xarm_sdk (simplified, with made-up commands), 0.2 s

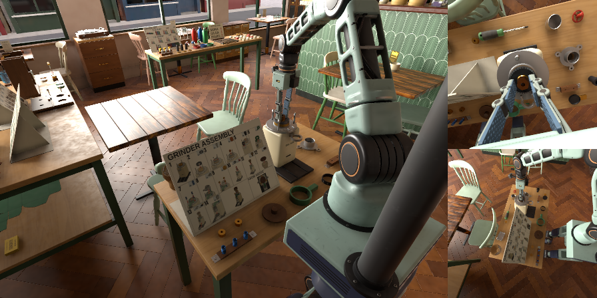R 514 -259 250, 0 0 -100, 6 -100 0, 31. Base. Camera -136 486 734, 68 -46 -57, -58 -82 -3
arm.set_servo_cartesian([513.9, -258.6, 250.3, -179.8, 0.1, 3.3])
arm.set_gripper_position(191)
base.move(0.0, 0.0, 0.0)

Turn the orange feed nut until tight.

arm.set_servo_cartesian([513.9, -259.4, 250.2, -179.8, 0.1, 30.3])
base.move(0.0, 0.1, 0.0)
